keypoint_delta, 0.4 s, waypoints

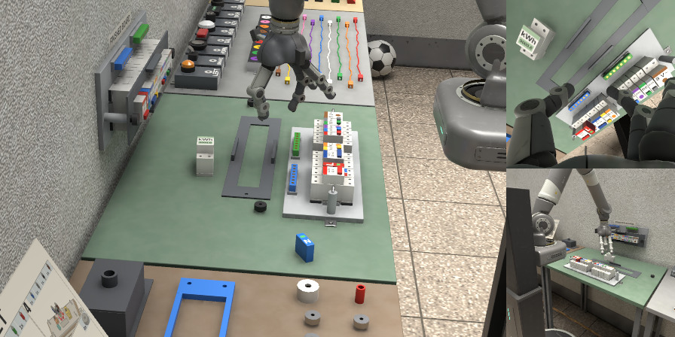R 81 689 1654, -2 100 5, 80 -2 60, 58, tips 0 -42 176, 30 124 157, 0 40 178, -30 124 157. Camera 837, 2 45 89, 100 -4 0

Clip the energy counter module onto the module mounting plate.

R429503493518499466450501528t500500500i500501499m500500500r500500500
